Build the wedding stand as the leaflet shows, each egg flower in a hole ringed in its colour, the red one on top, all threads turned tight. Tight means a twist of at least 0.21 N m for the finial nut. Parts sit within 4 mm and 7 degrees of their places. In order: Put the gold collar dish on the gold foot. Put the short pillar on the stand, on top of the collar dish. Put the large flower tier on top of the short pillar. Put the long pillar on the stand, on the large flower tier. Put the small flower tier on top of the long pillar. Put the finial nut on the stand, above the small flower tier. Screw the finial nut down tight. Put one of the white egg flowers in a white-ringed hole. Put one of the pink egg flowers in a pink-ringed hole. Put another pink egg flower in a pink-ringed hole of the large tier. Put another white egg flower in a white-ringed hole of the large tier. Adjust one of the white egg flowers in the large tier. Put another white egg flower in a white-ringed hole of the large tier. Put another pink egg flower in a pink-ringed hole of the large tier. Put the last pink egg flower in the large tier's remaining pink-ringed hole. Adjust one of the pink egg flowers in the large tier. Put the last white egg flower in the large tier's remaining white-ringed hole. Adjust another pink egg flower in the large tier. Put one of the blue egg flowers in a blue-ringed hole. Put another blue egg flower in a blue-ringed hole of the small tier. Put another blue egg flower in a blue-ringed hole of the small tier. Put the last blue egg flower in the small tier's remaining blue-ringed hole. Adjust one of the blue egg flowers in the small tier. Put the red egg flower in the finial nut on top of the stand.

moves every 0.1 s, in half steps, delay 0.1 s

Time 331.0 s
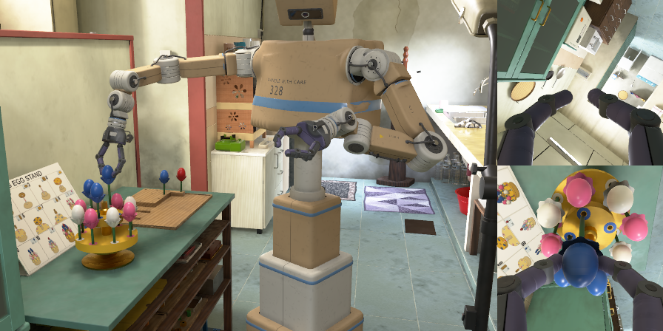C514 R383603655483595474587502451034t500475646i500525647e426522715 L520559534434514426568552448016t500516646i500484647e621573591

R504522501
R503524503
R501522503
R504520501
R504512501
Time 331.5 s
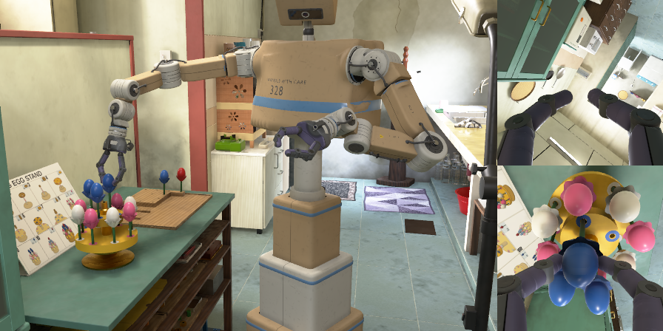C514 R383610655483595474587502451034t500475646i500525647e427526714 L520558534434514426568552448016t500516646i500484647e621573591

hold
hold
hold
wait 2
R502496501
R503496499
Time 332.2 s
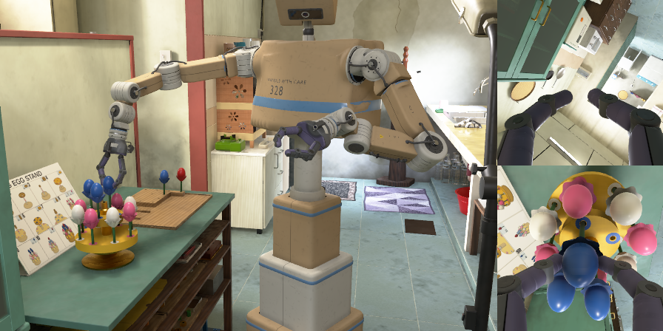C514 R383611655483595474587502451034t500475646i500525647e427526714 L520558534434514426568552448016t500516646i500484647e621573591

hold
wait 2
Rt500503499i500495499
R503494503t500499500i500499500
Rt500498500i500502500
Rt500496500i500504500
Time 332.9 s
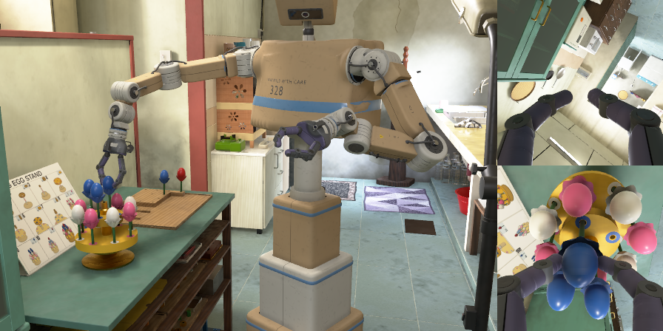C514 R383610654483595474587502451036t500473646i500526647e427526714 L520558534434514426568552448016t500516646i500484647e621573591

Rt500493500i500508500
Ri500506500
hold
hold
R504496501
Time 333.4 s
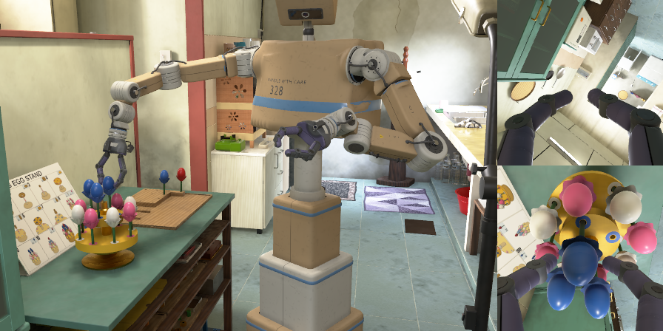C514 R383610654483595474587502451049t500467646i500533647e427526714 L520558534434514426568552448016t500516646i500484647e621573591

hold
R504482501
R503458503
R504460514498496499500
R507490534498488499500
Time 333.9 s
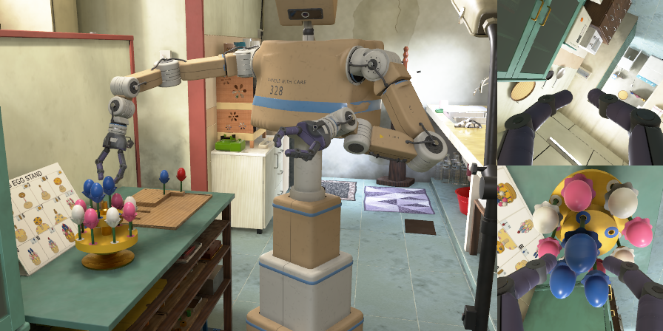C514 R383605655483595473588502452050t500466646i500533647e426523716 L520558534434514426568552448016t500516646i500484647e621573591

R510530556496484499500
R512566570496482499500
R512586576496482499500
R511586573496482499500
R510570558496486501500
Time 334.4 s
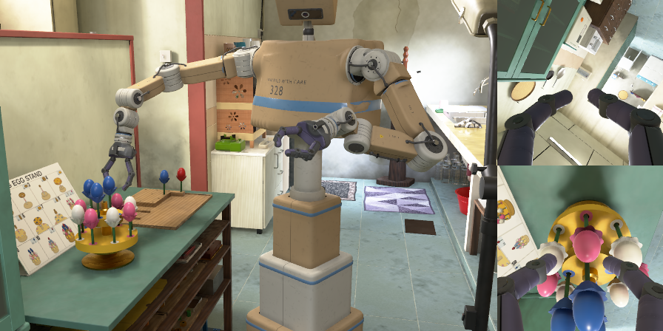C514 R386622672489594468594500467050t500466646i500533647e426531732 L520558534434514426568552448016t500516646i500484647e621573591

R509550543497490501500
R508528526
R505508510498498499500
hold
hold
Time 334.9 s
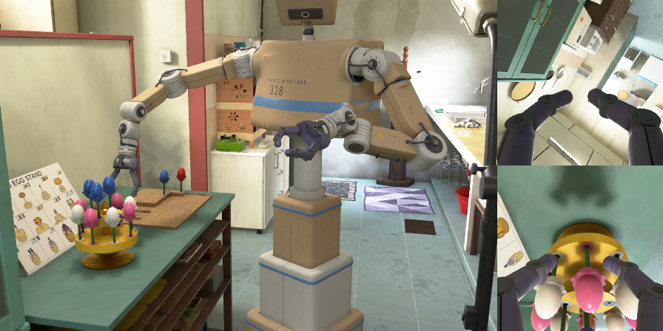C514 R387629678491594466596499472050t500466646i500533647e427535736 L520558534434514426568552448016t500516646i500484647e621573591

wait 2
B499498497
B496492488
B491483475
B485475462
B480467450
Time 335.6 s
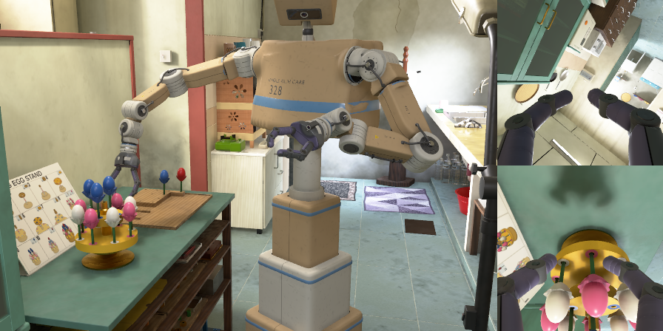C514 R385629692488594467594500467050t500466646i500533647e429535752 L511559540430514430565552445016t500516646i500484647e612573594

B477461441
B474457434
R502498501 B473456431
B473455431
B473456433
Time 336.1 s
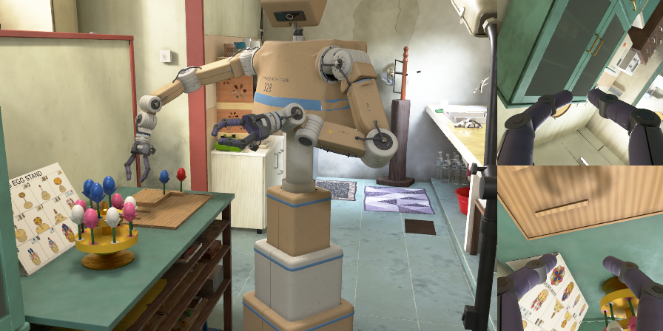C514 R386630757481594470584499445050t500466646i500533647e444535806 L473558581415514448550552431016t500516646i500484647e583573608

B475460438
B479464445
B483470455
B487478467
B492487481
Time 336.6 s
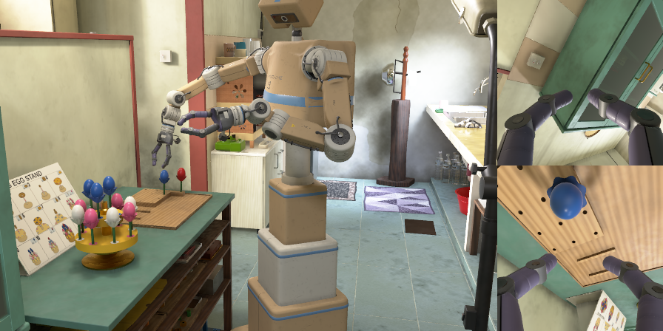C514 R400630811476594475571499429050t500466646i500533647e464535843 L449558621407513467535552422016t500516646i500484647e564572623

hold
hold
hold
hold
hold
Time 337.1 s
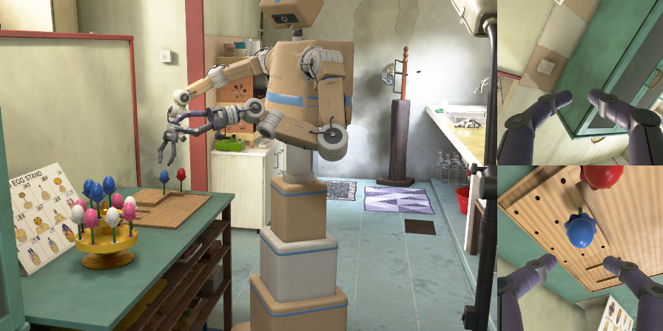C514 R402629816475594475569500428050t500466646i500533647e466535846 L447559625406514469534552422016t500516646i500484647e563573625

hold
hold
hold
R500516494
R499538491
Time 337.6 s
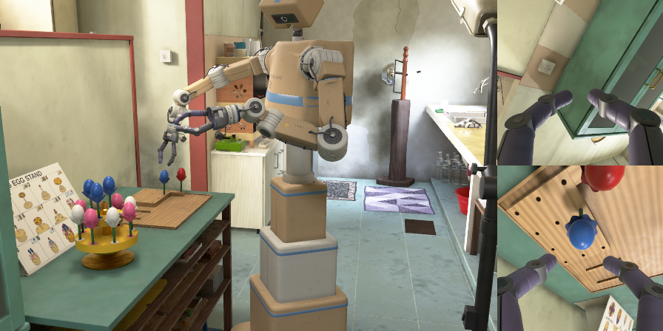C514 R402630816475594475569500428050t500466646i500533647e466536845 L447558625406514469534552422016t500516646i500484647e563573625

R501546492
R501546496
R503542499
R503532499501500503500
R503518499
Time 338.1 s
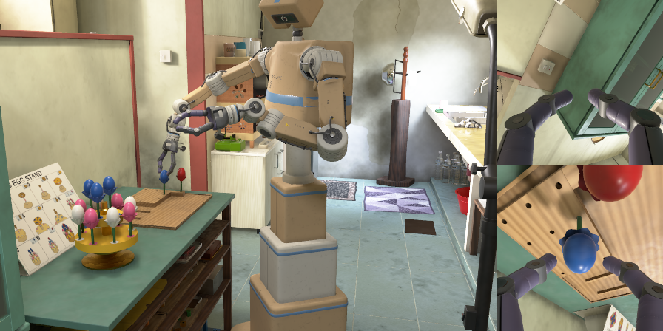C514 R402643815475594475570499428050t500466646i500533647e464544837 L447558625406514469534552422016t500516646i500484647e563573625

hold
hold
hold
hold
Rt500506500i500494500
Rt500512500i500488500
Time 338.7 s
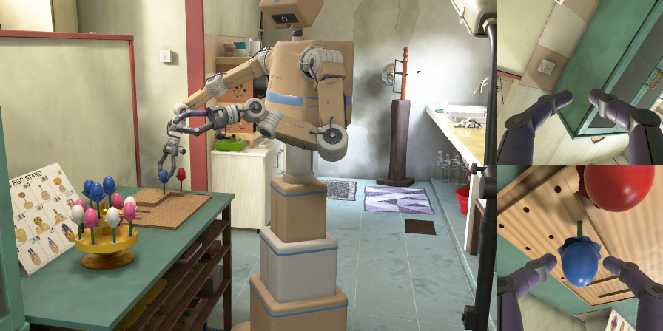C514 R402645815475594476570500428048t500467646i500532647e464545836 L447558625406514469534552422016t500516646i500484647e563573625

Rt500512500i500488500
Rt500502499i500497499
Rt500503498i500493497
Rt500504498i500491497
R504494499t500506499
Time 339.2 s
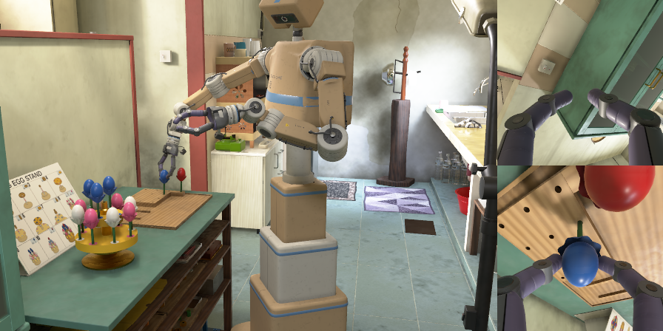C514 R402645815475594476570500428034t500474646i500525646e464545836 L447558625406514469534552422016t500516646i500484647e563573625

R504472499
R503444499500502500500
R504416499501512498500
R504392499499522497500
R506380496499528497500
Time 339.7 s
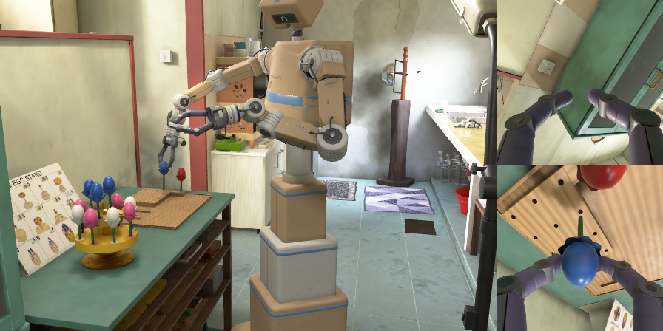C514 R402628815473594478563500422033t500475646i500525646e467535846 L447558625406513469534552422016t500516646i500484647e563573625

R512378489499530497500
R522376478499534497500
R534384467499534497500e502452513
R544400458499532497500
R548414453501528498500
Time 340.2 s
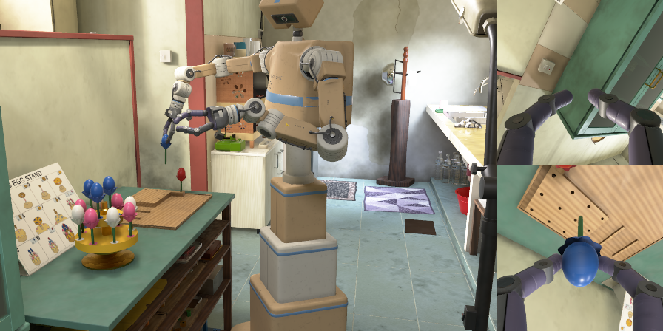C514 R408598808468594486537499407033t500475646i500525646e470522854 L447558625406514469534552422016t500516646i500484647e563573625

R539436460501522498500e484472484
R526458473499514496500e484470484
R515478486499508496500
R506492496501502498500
hold
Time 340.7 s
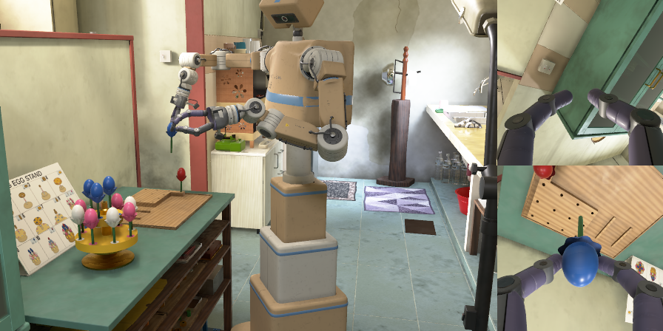C514 R414588803468594490526499403033t500475646i500525646e467517852 L447559625406514469534552422016t500516646i500484647e563573625

hold
hold
R504496499 B503505507
B507514520
B511523534
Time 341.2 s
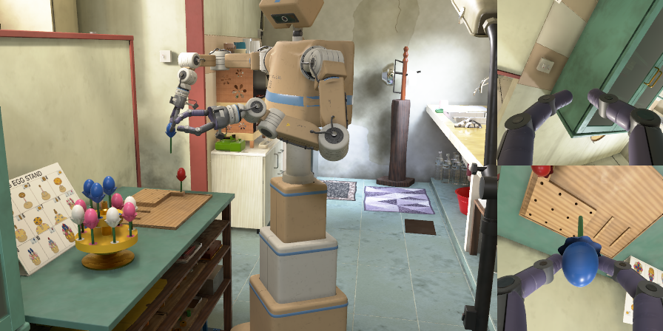C514 R412588797468594489529498404033t500475646i500525646e464516846 L450558621407513466536552422016t500516646i500484647e566573622

B515532547
B519540559
B522546567
B523550572
B523550571
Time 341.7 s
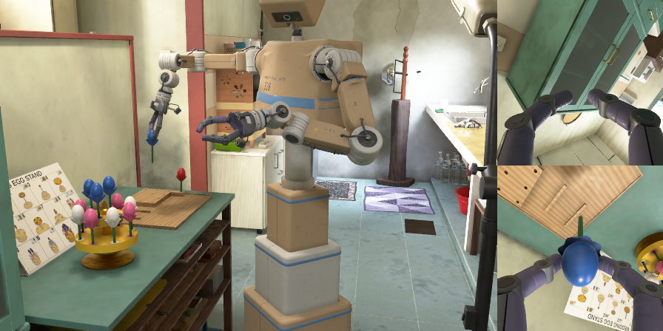C514 R400588739471594483549499413033t500475646i500525646e440516800 L476559576417514446552552433016t500516646i500484647e589572604

B523549571
B522548569
B519542561
B516534550
B513526537
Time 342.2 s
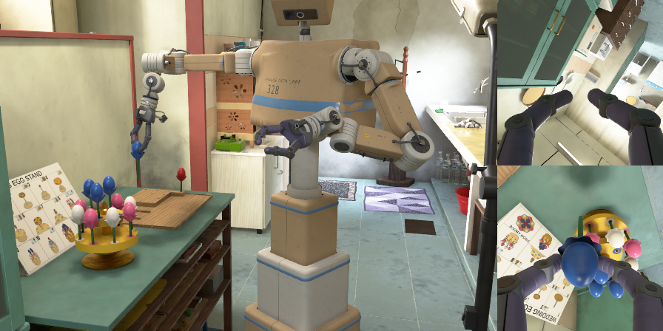C514 R403588679476594477568499427033t500475646i500525646e426516748 L515559537431514428566552447016t500516646i500484647e617572592

B508516523
hold
hold
hold
hold
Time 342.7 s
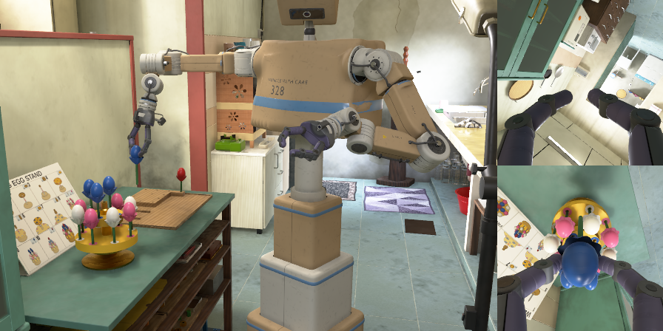C514 R404588670477594475571499430033t500475646i500525646e425516739 L522558533435513426569552449016t500516646i500484647e622573591

hold
hold
hold
hold
hold
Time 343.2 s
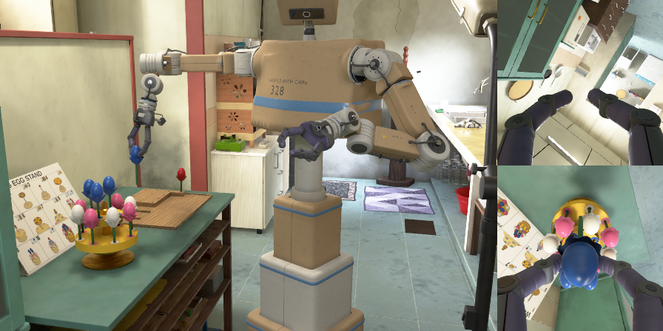C514 R404588669477594475571499430033t500475646i500525646e425516738 L522558533435514426569552449016t500516646i500484647e622573591

hold
R497492484500508500500
R488486466500516500500e495480452 Le494500498
R479480444500526500500e496464425
R473476430501536498500e503452399
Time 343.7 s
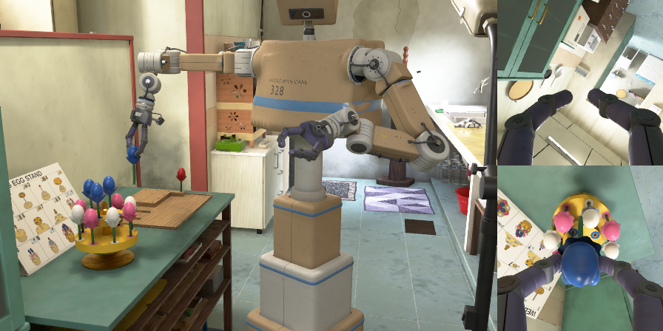C514 R401586663475594478563498422033t500475646i500525646e425513729 L522558533435514426569552449016t500516646i500484647e622573591

R466472414501544498500e514452372
R461474411500548500500e528468362
R470504426499550502500
R484540454499548502500
R494564479500544500500
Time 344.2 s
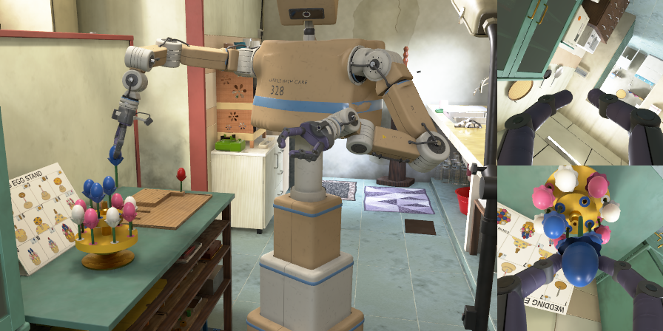C514 R392586643470595491524498403033t500475646i500525646e431508698 L522559532435514426569552449016t500516646i500484647e622573591

R501570498500536500500
R502556505499526502500
R503536503499516502500
R503518503500508500500
hold
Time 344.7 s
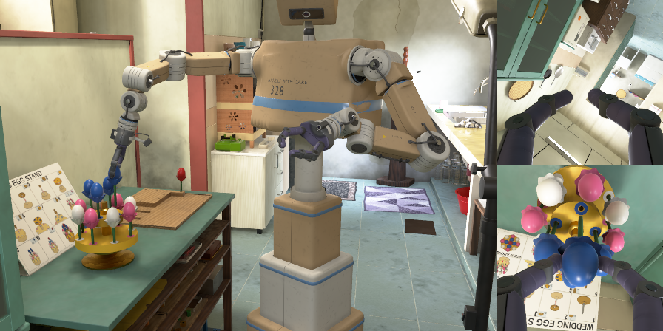C514 R392599642469595498502498400033t500475646i500525646e435517690 L522559533435514426569552449016t500516646i500484647e622573591

hold
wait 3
R501498504
R500498506
hold
hold
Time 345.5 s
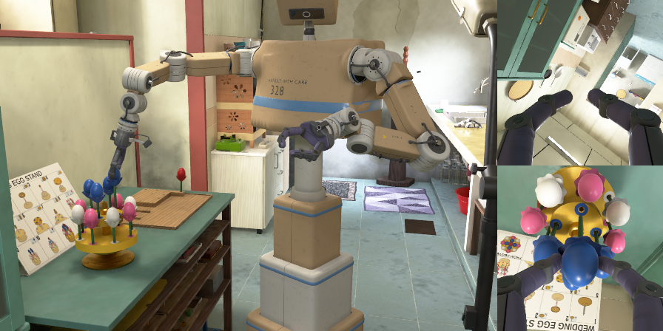C514 R391600642469595498502498400033t500475646i500525646e435517690 L522559533435514426569552449016t500516646i500484647e622573591

hold
R506504500
R509514499501500498500
R506520500t500506498i500493499
R504520501
R503520503
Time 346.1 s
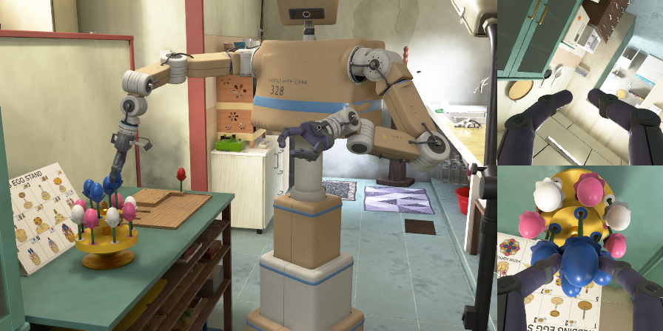C514 R392603641470595498502499400034t500475646i500525647e436520688 L522559532435514426569552449016t500516646i500484647e622573591

R502524505
R502524505500500500500
R502520505
R503512503
hold
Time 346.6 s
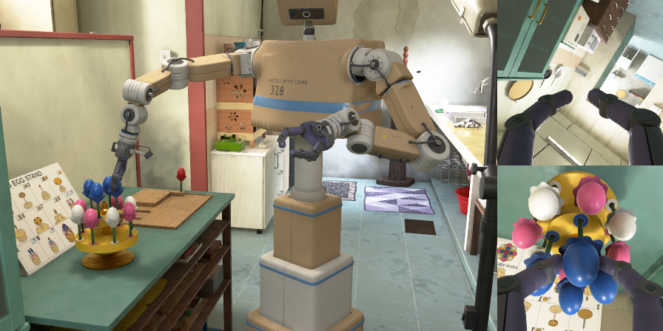C514 R392610641470595499502499400033t500475646i500526647e438524687 L522559533435514426569552449016t500516646i500484647e622573591

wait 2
Rt500502499i500496499
Rt500501500i500499500
Rt500498500i500502500
Rt500496500i500504500
Rt500492500i500508500
Ri500506499
